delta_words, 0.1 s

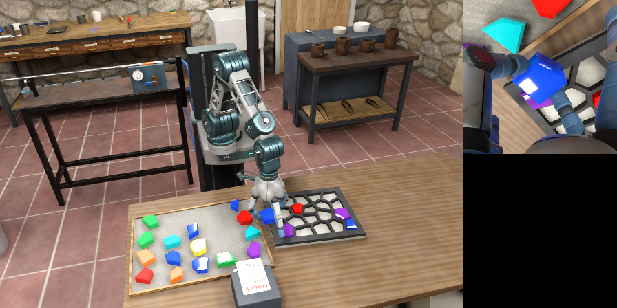R 80 843 903, -1 100 0, 94 1 35, 44, tips 0 -30 156, 99 0 155, 0 32 157, -100 0 155. Base. Camera 1729, -3 55 83, 100 5 0

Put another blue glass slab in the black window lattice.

R right 66 near 6 cw 3 tipright 1 close 15t500519492i500500500m500468484r500500500 B500500500
